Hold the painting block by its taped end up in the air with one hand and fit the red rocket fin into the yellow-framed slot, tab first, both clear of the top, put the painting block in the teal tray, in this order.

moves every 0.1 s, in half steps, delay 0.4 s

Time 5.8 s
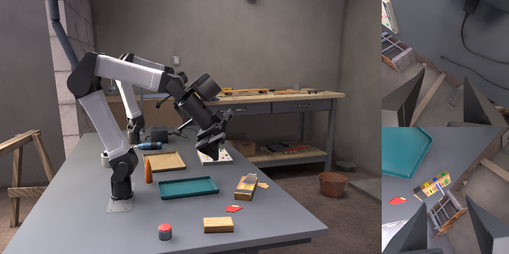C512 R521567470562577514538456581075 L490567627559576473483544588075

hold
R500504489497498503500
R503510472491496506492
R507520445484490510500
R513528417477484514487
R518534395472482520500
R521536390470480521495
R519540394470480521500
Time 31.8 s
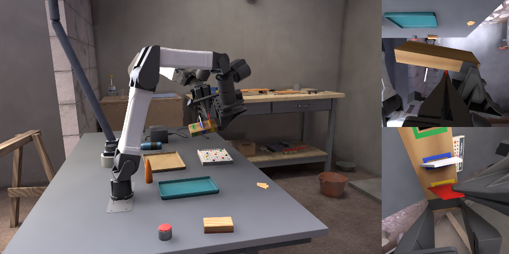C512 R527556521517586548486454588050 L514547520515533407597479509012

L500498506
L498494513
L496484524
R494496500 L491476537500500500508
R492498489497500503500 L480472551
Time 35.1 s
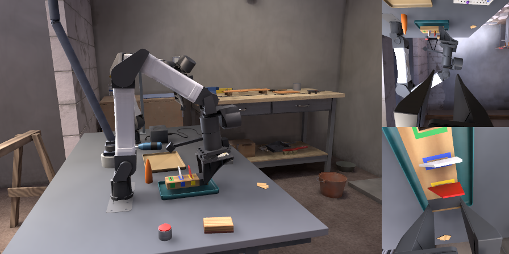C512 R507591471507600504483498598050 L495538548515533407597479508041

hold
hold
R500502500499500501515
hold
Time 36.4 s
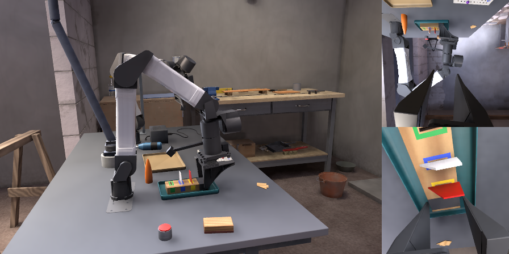C512 R506593471507600503483498598065 L495538548515533407597479509041

R506408500
R504422499
R501444499
R500468500
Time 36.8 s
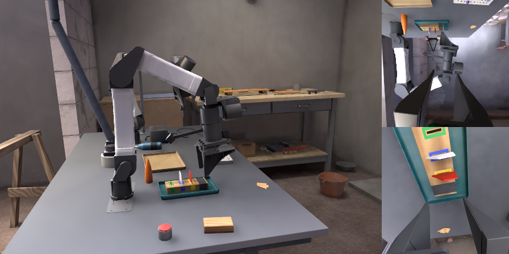C512 R507579471507600504483498598065 L495538548515533407597479508041

hold
R500496500
hold
hold
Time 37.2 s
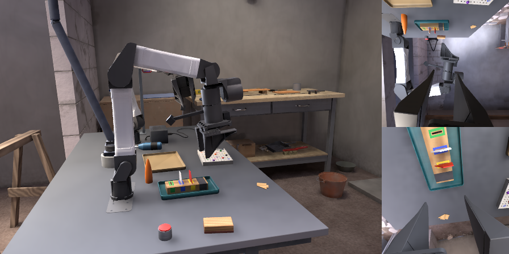C512 R508567471507600503483498598070 L495538548515533407597479509041

hold
hold
hold
hold
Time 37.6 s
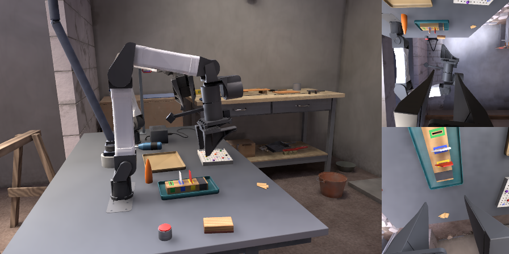C512 R508567471507600503483498598070 L495538548515533407597479508041

hold
hold
hold
hold
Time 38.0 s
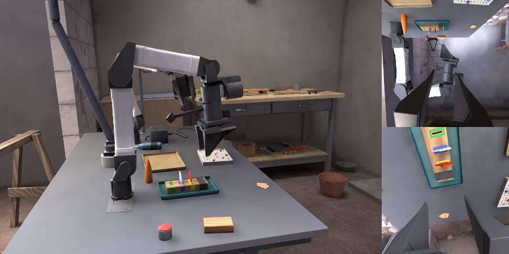C512 R508567471507600503483498598070 L495538548515533407597479508041

done
